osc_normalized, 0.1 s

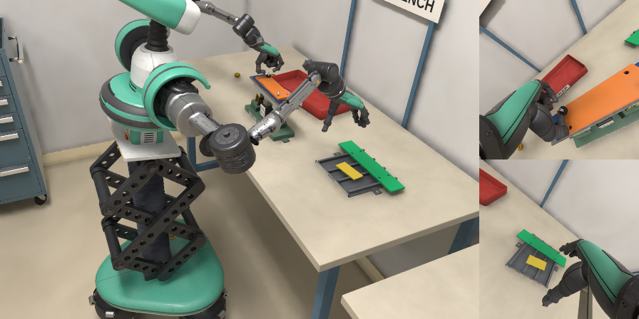R 494 -401 1070, 1 0 -100, 100 0 1, 96, tips 15 -12 123, 21 106 124, 4 106 125, -13 107 122, -28 104 102. L 492 73 1029, 0 0 -100, -100 0 0, 17, tips 17 -24 106, 17 -69 107, 6 -44 75, -10 -40 66, -21 -39 59. Base. Camera -258 -1314 1750, 34 74 -58, 92 -40 2

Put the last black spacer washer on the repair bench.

[0.000, 0.000, 0.000, 0.000, 0.000, 0.000, -1.00, 0.000, 0.000, 0.000, 0.000, 0.000, 0.000, 0.000, 0.000, 0.000, 0.000, 0.000, 0.000, 0.000, 0.000, 0.000, 0.001, 0.000, -0.015, 0.000, 0.000, 0.000, 0.63, 0.000, 0.000, 0.000, 0.000, 0.000, 0.000, 0.000, 0.000, 0.000, 0.000, 0.000, 0.000, 0.000, 0.000, 0.000, 0.000, 0.000, 0.000]
